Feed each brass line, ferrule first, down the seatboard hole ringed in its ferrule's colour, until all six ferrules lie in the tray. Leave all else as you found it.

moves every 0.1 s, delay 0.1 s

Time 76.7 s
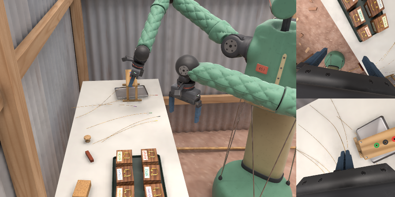C529 R471698652462593501505501600002e542581750 L536664508500600500424500565110e654632468

R480474542501497513500
R483478544501497513500
R486481547501497514500
R492486549500497514500
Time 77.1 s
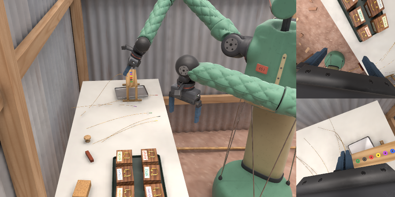C529 R462688670445584500500500600002e558571757 L536664508500600500424500565110e654632468

R496491550500497514500
R501498549500497514500
R506503549499497514500
R510507546499498512500
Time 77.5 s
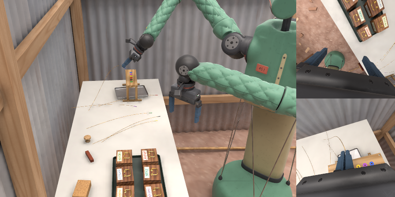C529 R461687691430571496495500600002e575575770 L536664508500600500424500565110e654632468

R513510542500498511500
R513510532500498509500
R510507522500499506500
R505503511500500503500
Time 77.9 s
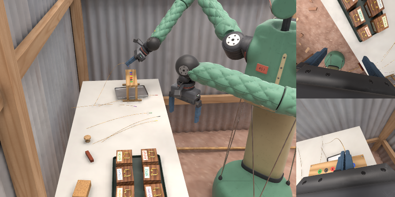C529 R466691707420560493492501600002e588586782 L536664508500600500424500565110e654632468

hold
hold
hold
hold
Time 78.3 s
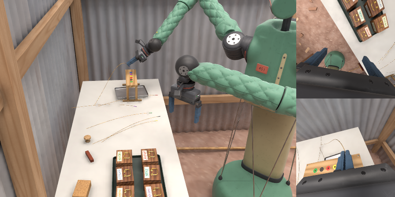C529 R466692709419559493492500600002e589588782 L536665508500600500424500565110e654632468

hold
R502498500
hold
R502500500500500503500
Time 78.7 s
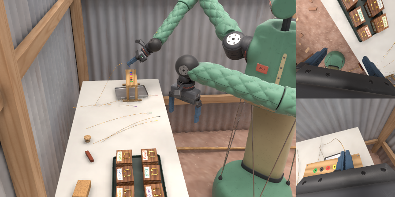C529 R466692709419559493492500600002e589587782 L536664508500600500424500565110e654632468

R503502500499500507500
R504504501499500511500e502537516
R506506501499500515500e500539515
R506507501499500517500e501544515
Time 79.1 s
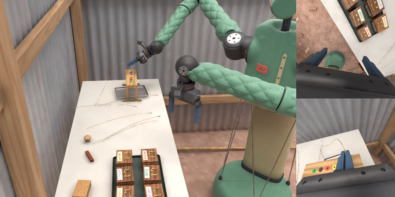C529 R467694709413549493492500600002e592601789 L536664508500600500424500565110e654632468

R506507500499500518500e503552516
R506507499499500517500
R506506499498500516500
R505506500498500513500
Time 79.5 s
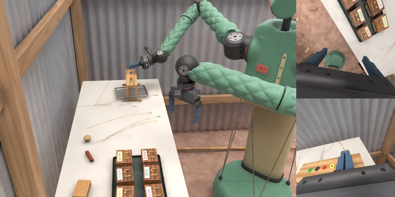C529 R469697709404525492492500600002e596621795 L536664508500600500424500565110e654632468

R504504500499500509500
R503501500500500505500
hold
hold
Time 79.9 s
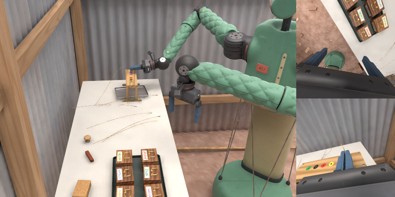C529 R470699709401514492492500600002e596628796 L536664508500600500424500565110e654632468

R501501500
R501504500
R502505501
R502505501
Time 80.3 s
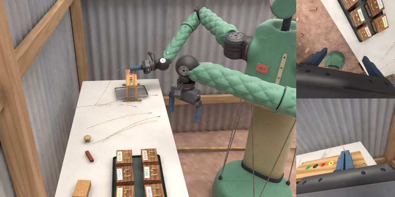C529 R470701708401514492492500600002e596629796 L536664508500600500424500565110e654632468

R502505500
R502504500
hold
R501499500
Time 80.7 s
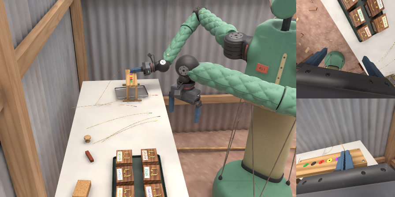C529 R470703709401514492492500600003e595630796 L536664508500600500424500565110e654632468

hold
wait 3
R501498500500500500510
hold
hold
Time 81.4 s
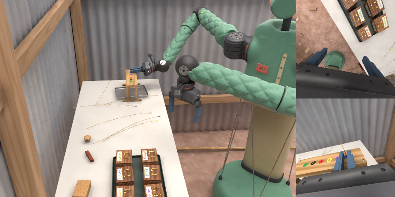C529 R470703709401514492492500600013e595630796 L536665508500600500424500565110e654632468

hold
R497494500
R488487499
R482483499
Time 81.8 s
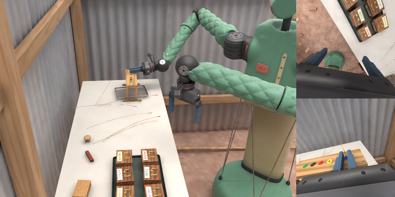C529 R468701708401514492492500600013e594630795 L536664508500600500424500565110e654632468

R482483498
R488487499
R496493500
hold
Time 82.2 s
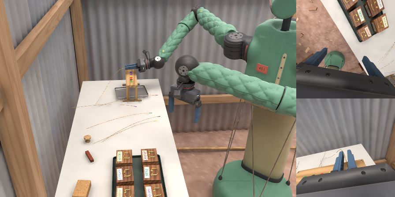C529 R462697708401514492492500600013e591628795 L536665508500600500424500565110e654632468

hold
R501498500500500500497
hold
hold
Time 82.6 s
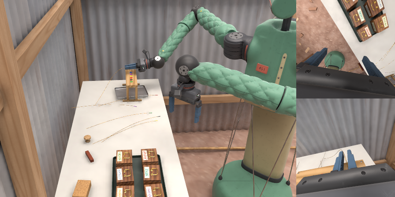C529 R462697708401514492492500600009e591628795 L536664508500600500424500565110e654632468

R502498500500500501497
hold
R501498500500500500497
hold
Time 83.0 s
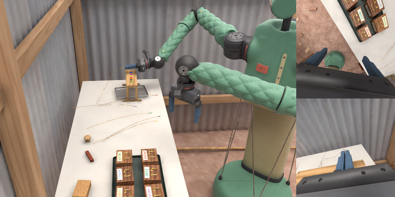C529 R462697708401514492492500600000e591628795 L536664508500600500424500565110e654632468

hold
R504502501
R509508501
R512512501
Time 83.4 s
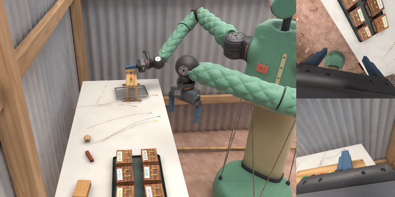C529 R463699708401514492492500600000e592629795 L536665508500600500424500565110e654632468

R512514501
R509510501500500500512
hold
hold
